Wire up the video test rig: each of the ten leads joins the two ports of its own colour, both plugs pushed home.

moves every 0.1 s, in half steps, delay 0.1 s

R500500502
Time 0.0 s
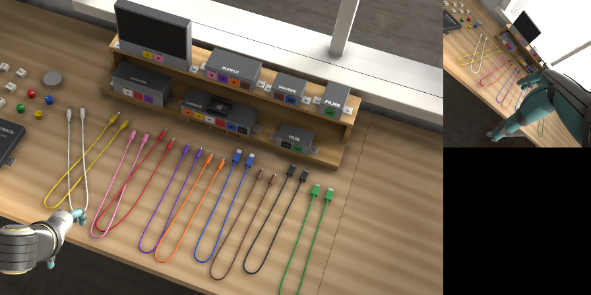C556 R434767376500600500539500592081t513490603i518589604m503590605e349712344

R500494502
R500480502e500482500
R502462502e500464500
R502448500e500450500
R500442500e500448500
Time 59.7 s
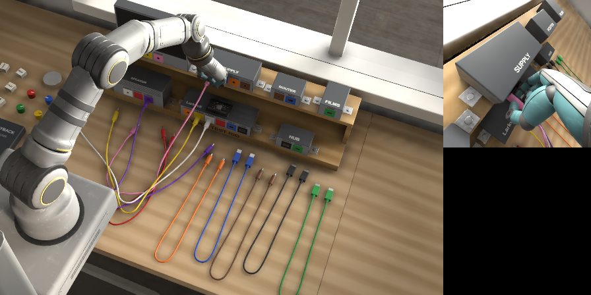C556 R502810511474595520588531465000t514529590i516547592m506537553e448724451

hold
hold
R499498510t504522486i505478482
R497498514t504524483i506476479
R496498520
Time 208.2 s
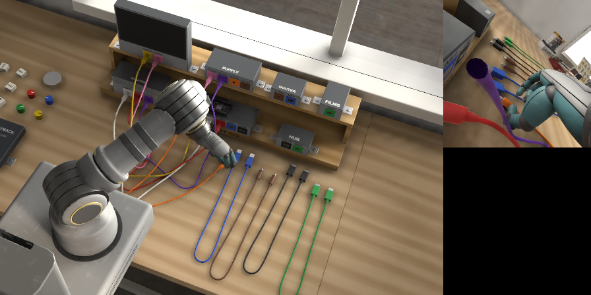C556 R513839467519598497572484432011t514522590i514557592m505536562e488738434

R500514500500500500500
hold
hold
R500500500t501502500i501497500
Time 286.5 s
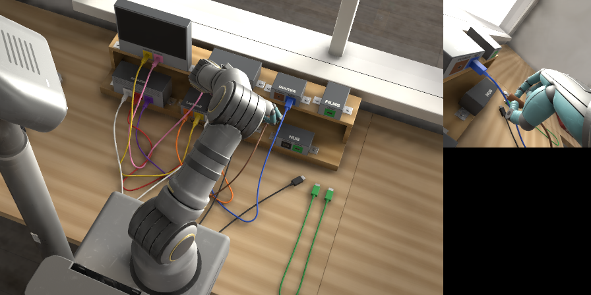C556 R539806475532595498589469465000t515529590i516547591m505538553e513723421

R507506513502498496500
R513514529505498493500
R519522544507496491500
R521522550507496489500e501544532
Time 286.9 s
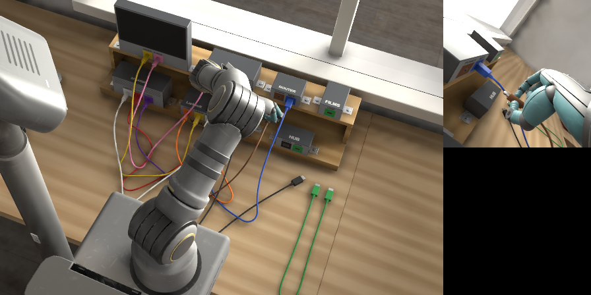C556 R541808480536593501588467466000t515529590i516547591m505538553e513726424

R521518552
R519510550504500496500
R516504543502500498500
R513500531
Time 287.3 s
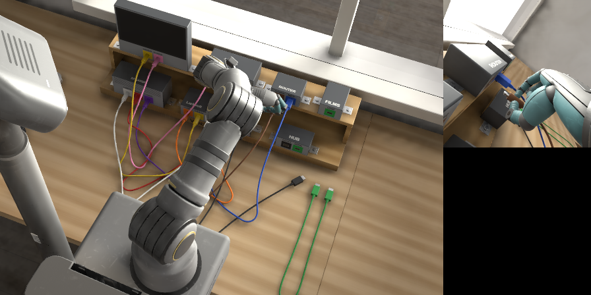C556 R544810488539592503587465466000t515529590i516547591m505538553e513732429

R508500517t504517489
R505498508
hold
hold
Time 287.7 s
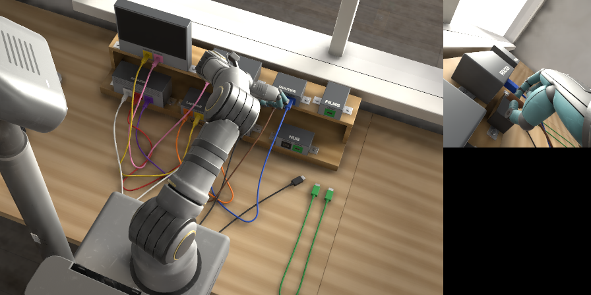C556 R545810491539592503587464466001t516529590i516547591m505538553e512735431

hold
R500502504
R501502508
R501502510
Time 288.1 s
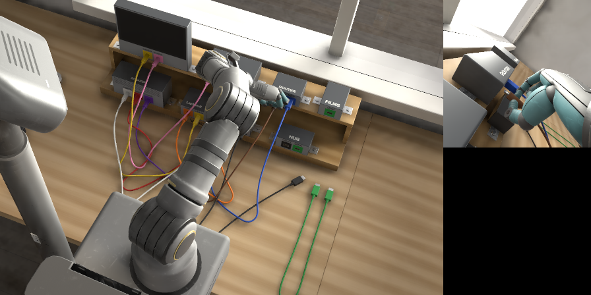C556 R545810492539592504587464466000t517529590i516547591m505538553e512735431

R503502510
R505500510
R505500510
hold
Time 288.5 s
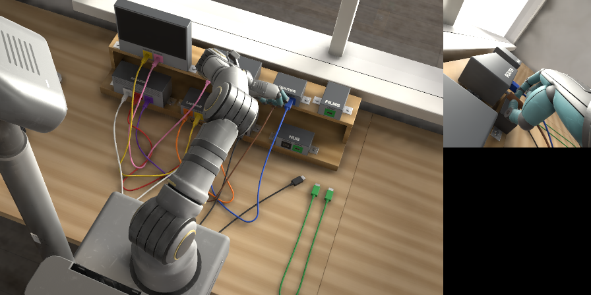C556 R546811493539592503587464466000t516529590i516547591m505538553e511736432

R503500506
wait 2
R503500506
R503500510
hold
R503502508
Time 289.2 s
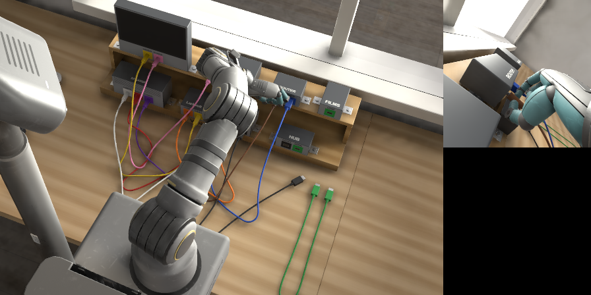C556 R546811494539592503587464466000t516529589i516547591m505538553e511737432

hold
hold
R503500510t504522486i505480484
R503500512t504523484i505479482
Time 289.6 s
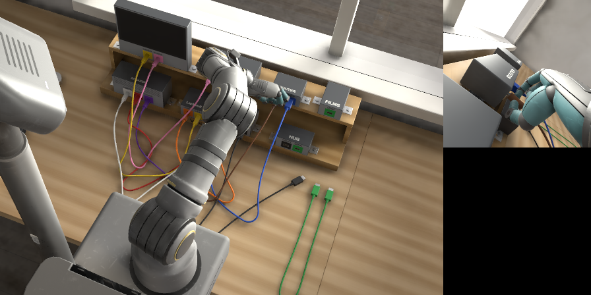C556 R546811494539592504587464466000t516529589i516547591m505538553e511737432

R504502518
R502502520
R503504526
R503504528t504522485i506478482
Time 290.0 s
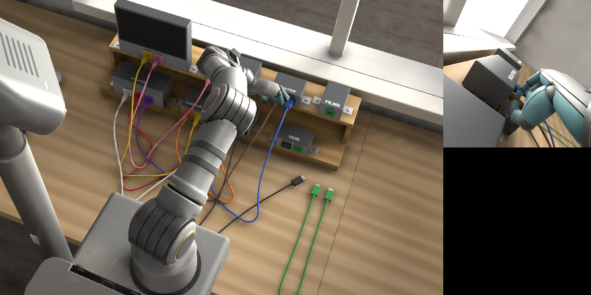C556 R546811495539592503587464465000t515530589i515547591m505538553e511738433

R503504526
hold
hold
hold
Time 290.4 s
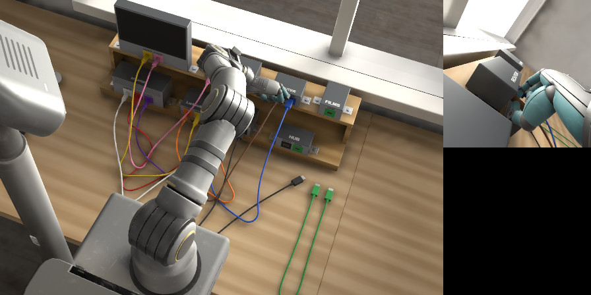C556 R546811496540592503586464465000t513530589i515548592m505538553e510740434

R499502508500498500500t507525481i507475477
R500500498500500500500t505521486i505479483
R500500496t502508496i502491495
Rt499500500i500500501
Rt499499500i499501500
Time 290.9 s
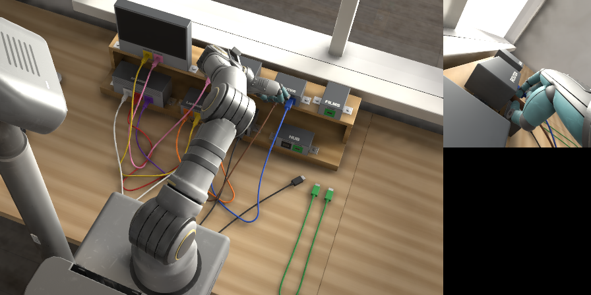C556 R546811496540592504586464464001t513530589i516548592m505538553e510738433

Rt499498500i499501500
Rt500498499i500502499
Rt500494500i499506499m500500501
Rt501493500i499508499m500499505
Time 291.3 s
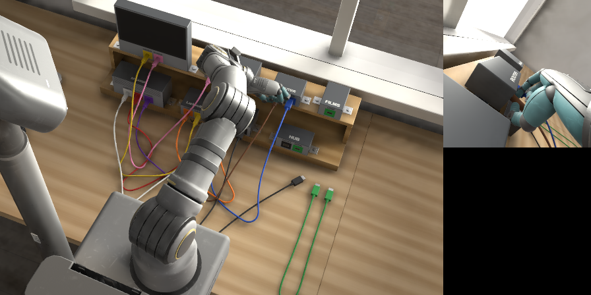C556 R546811496540592503586464465004t512528589i515550592m505538553e510738433

Rt501496501i499508499m500500505
Ri499504500m500500505
R502496498t501500501m500500505
R497486490
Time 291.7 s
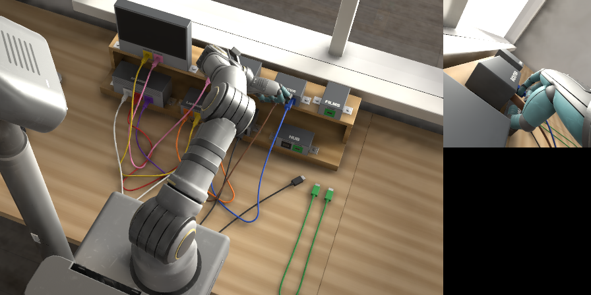C556 R546811496540592503586464465013t513522590i514558591m505537558e510738433

R494474479i500500501
R486464463i500499500e511456471
R483460449i500498500m500500501
R480460442
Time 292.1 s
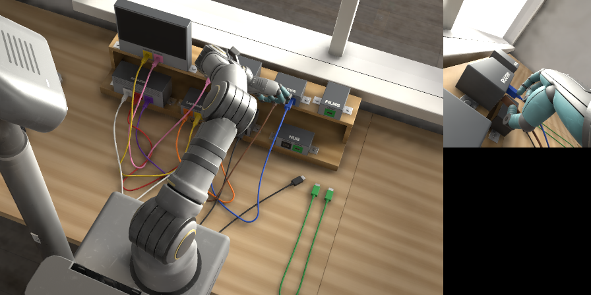C556 R545806491540592504586464465013t514522590i514558592m505537562e512731429

R478462442
R481468450
R486476459
R493486475
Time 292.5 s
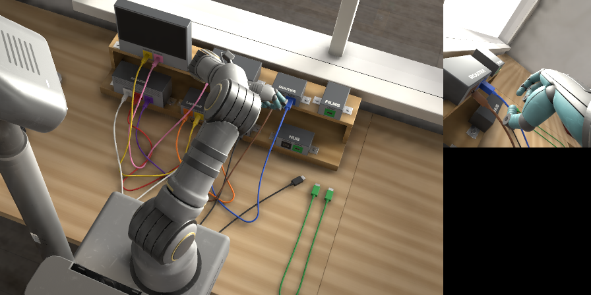C556 R541800482540592504586464465012t514522591i514556591m505537562e511723424

hold
hold
hold
R505512512498500504500
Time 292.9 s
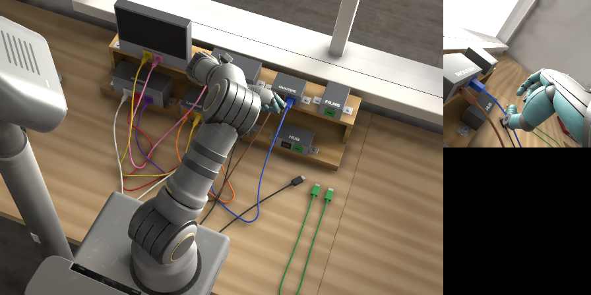C556 R540799479540592503586464465012t514522591i514556591m505537562e511721421

R508526523495500509500t500503499i500497499m500500499
R514538535493502511500t500501500i500499500m500499500
R516542539493502511500t501503499i501497499m500500499
R516540537495500509500t500500501i500501500m500500501e511550529
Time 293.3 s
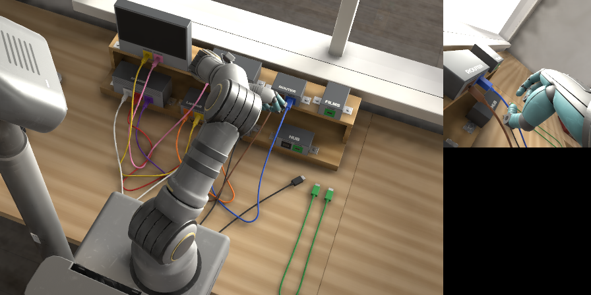C556 R541803483535594500588467465010t514523590i515555591m505536562e512727426

R515538533
R511532525
R506526516t500499500
R503516508
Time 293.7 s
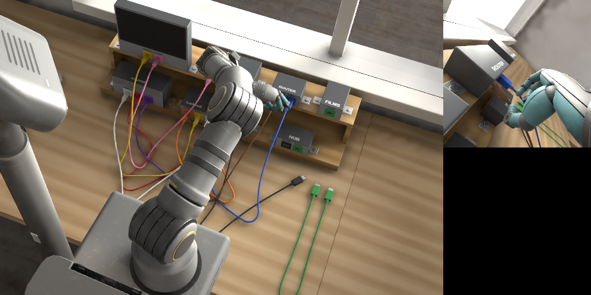C556 R544810489532595498589469466010t514524591i515556591m505537563e513733429

R502506502
hold
hold
Rt500503500i500498501
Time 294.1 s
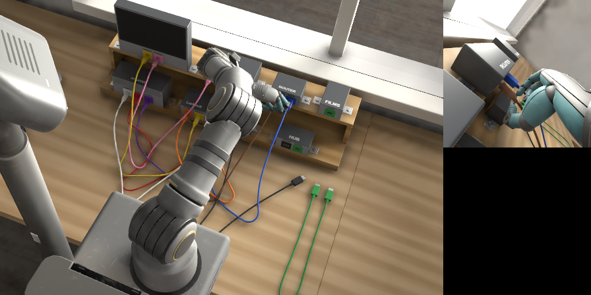C556 R544812490533595499589469466011t514523591i515556591m505537563e513735430

Rt500505500i500496501
Ri500495501
Ri501495500
Ri501494500
Ri501494500
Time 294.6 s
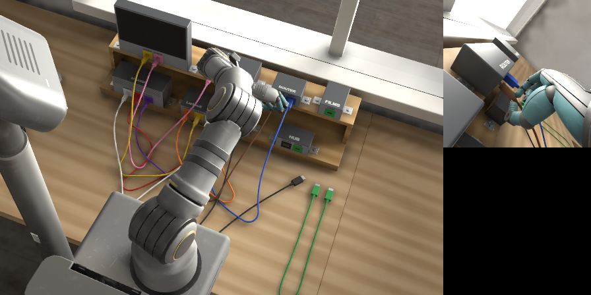C556 R544812490533595499589469466004t514527591i515551592m505537563e513735430

Rt500501500i500494500
Rt500503500i500494499
Rt500504500
Rt501502498i501497498m500500499
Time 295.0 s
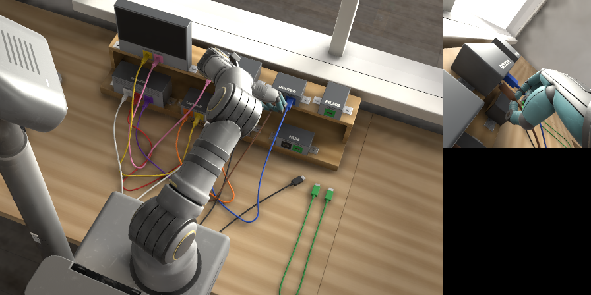C556 R544812490533595499589469466000t514528591i516545593m505537563e513735430

Rt501508496i502492495m500500498
Rt502512493i503488492m500500497
Rt502513493i502487491
R505494506m500500497
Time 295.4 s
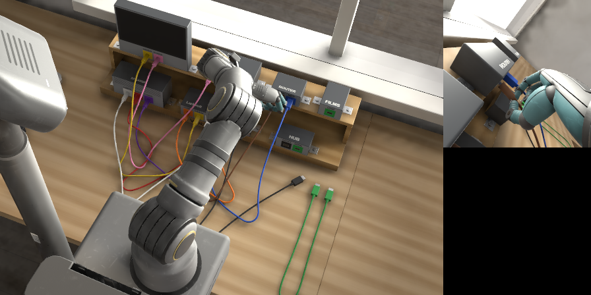C556 R544812489533595499589469466000t515530590i517544592m505537561e513735430

R507492509m500500497
R508492515
R506496520m500500497
R505498526
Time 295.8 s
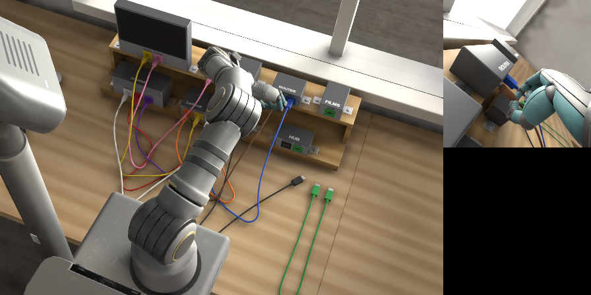C556 R544811490532595498589469466000t513530590i516543592m506537558e513735430

R505500528
R507500525m500500498
R506500521
R506496518
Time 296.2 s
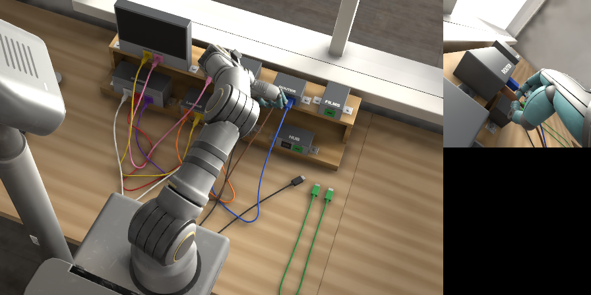C556 R545811491533595498588469465000t512531589i516544592m506537555e512736432

Rm500501498
R506496518
hold
R504496518
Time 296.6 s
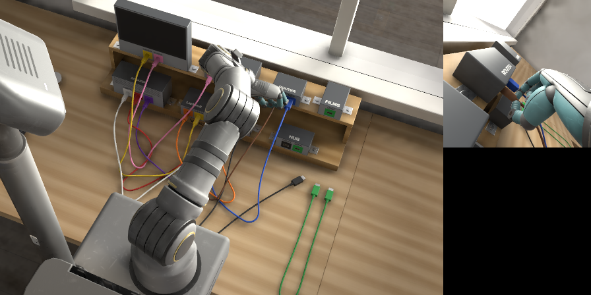C556 R545811491533595498588469465000t512531589i516545592m506538553e512736431

hold
hold
R501498508t505518489i505480484m500500501
R500498498500500500500t506522485i506477479
R500498498t505516490i504484486m500499503
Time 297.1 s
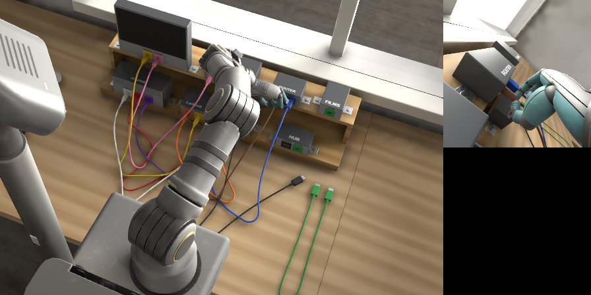C556 R545811491533595499589469465000t512532589i516544592m506538553e512736431

R500498498t503502499i501499496m500500504
Rt501492501i499511499m500499507
Rt501490502i498513500m500500504
Rt501489502i498512500m500500505
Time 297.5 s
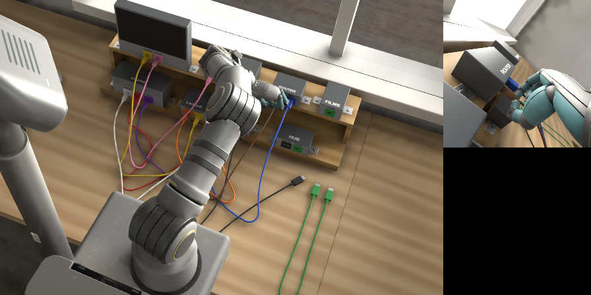C556 R545811491533594499588469465000t514531589i516547591m506537557e513735431

Rt500494501i499505501
Rt500499500
R500498498i500499500
R497488490
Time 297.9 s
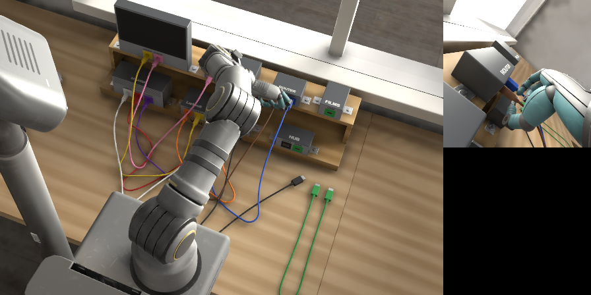C556 R545810491533594498588469465013t514522591i514557592m506537562e513735431

R492474479
R486464463
R483458451e506450461
R480458444
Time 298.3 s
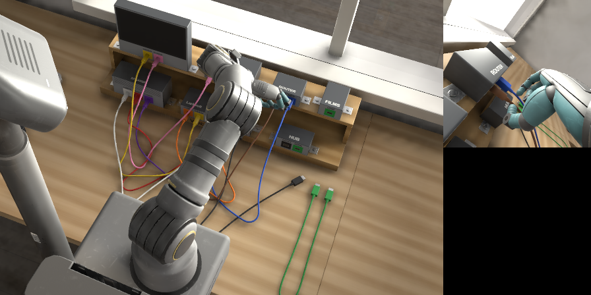C556 R543806486533594499589469465012t514522591i514557592m506537562e513728426

R478462442
R481470448
R486478459
R492486477
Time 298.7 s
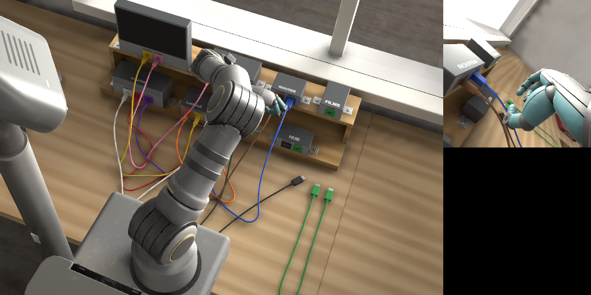C556 R539800476533594499588469465012t514522591i514557592m506537562e512719419

hold
hold
R502500500
hold
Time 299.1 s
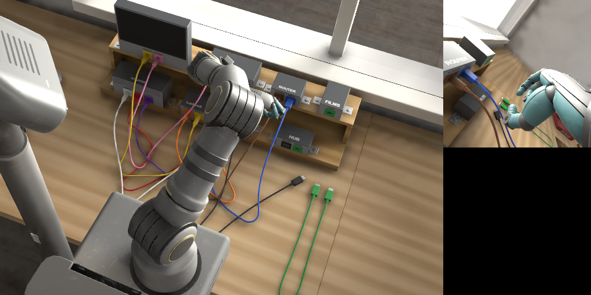C556 R539798475533594499588469465012t514522591i514557592m506537562e512718418

hold
Rt500498504i500503505m499499504
Rt500489511i500513512m499504519
Rt501476513i502524513m499519535
Rt501472509i503525508m499546538
Rt499477503i505517502m500544525
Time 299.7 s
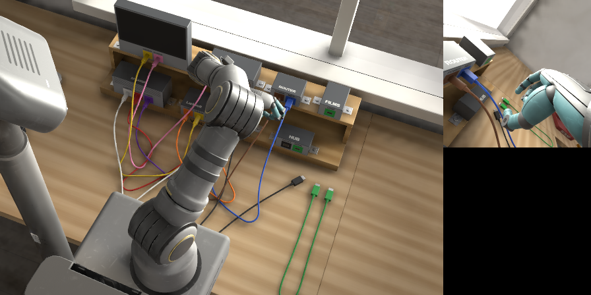C556 R539798474533595498588469465030t515512601i514570603m505540581e512718418

Rt498488499i505509498m502536508
Rt498495499m502517500
Rm501508499
R502500498t499504501i500498500m500497500
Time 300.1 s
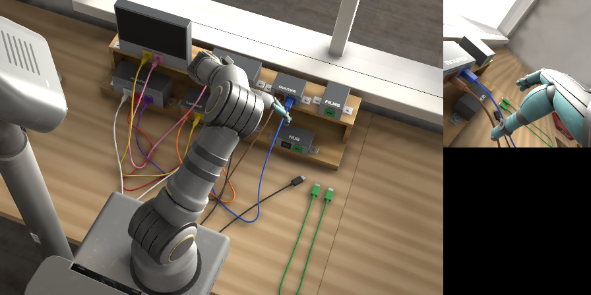C556 R539798474533595498588469465081t513490603i520587605m505587606e512718418

R513500489502506504500t500509501i500493500m500489500
R526500475503516510500t500511501i500491500m500488500
R544504455506528518500t500513500m500488500e525494469
R558510440510536521500t500511500i500492499m500488500e534494460
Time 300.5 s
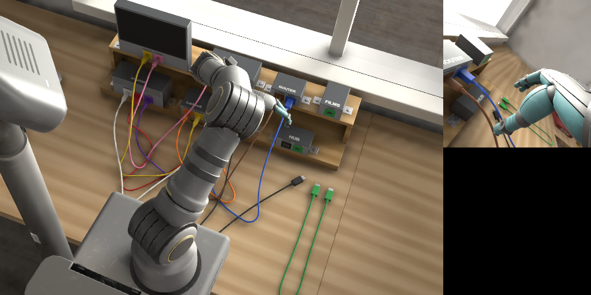C556 R541799472529596498587472460066t513499605i520577606m505578605e514718416

R563524431514546523500t500511500i500491500m500488500
R561540430516552522500t500513500i500490500m500488500
R550564435518554520500t500511500i500489500m500489500
R536582442518552516500t500509500i500490500m500495500
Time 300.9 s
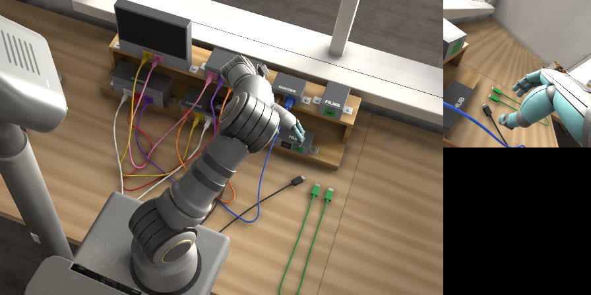C556 R552804460515599500575489434039t513513605i520567606m505564605e521719409

R524598455513544511500t500503500i500494500m500496500e544548498
R515600470509532507500i500498500m500499500
R508586483504518504500t500508498i500495499m500494498
R503564492t500502500i500498500m500499500
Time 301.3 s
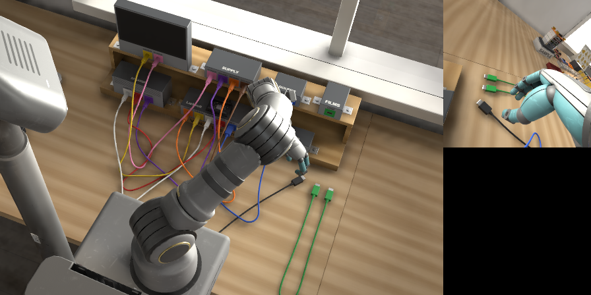C556 R556819453509599505557499418028t513518605i520560606m505559606e527725409

R500536498502502500500t500507499i500495499m500497499
Rt500498501i500501500m500502501
R500502500
hold
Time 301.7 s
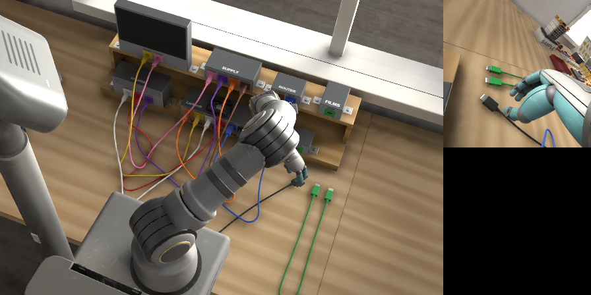C556 R556828452509599506554500416020t513524604i520556605m505556605e529730411

hold
R509514505
R513530511
R513544511
R509548507e512540515
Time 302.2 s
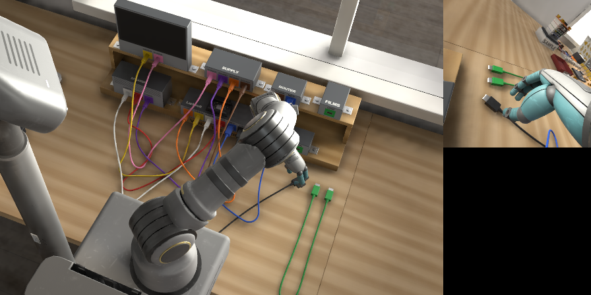C556 R557830453509599506554500416024t513521605i520558605m505558605e529732412

R506542503
R502532500
R500518500
hold
